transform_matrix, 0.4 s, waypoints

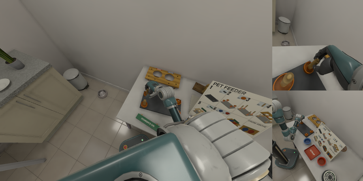R 430 -246 91, 19 8 -98, 98 0 20, 16, tips 15 30 125, 25 62 126, 7 60 125, -10 43 56, -22 42 51. Base. Camera 114 -27 726, 47 -17 -86, -35 -94 0
matrix: -0.017 0.981 0.195 0.430 0.997 0.002 0.077 -0.246 0.075 0.196 -0.978 0.091; gripper: 0.016; thumb: 0.015 0.030 0.125; index: 0.025 0.062 0.126; middle: 0.007 0.060 0.125; ring: -0.010 0.043 0.056; little: -0.022 0.042 0.051
base: 0.000 0.000 0.000

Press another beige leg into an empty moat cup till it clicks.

matrix: -0.004 0.981 0.194 0.430 0.997 -0.010 0.071 -0.246 0.072 0.194 -0.978 0.106; gripper: 0.039; thumb: 0.015 0.018 0.124; index: 0.024 0.075 0.125; middle: 0.007 0.073 0.125; ring: -0.010 0.040 0.060; little: -0.022 0.041 0.054
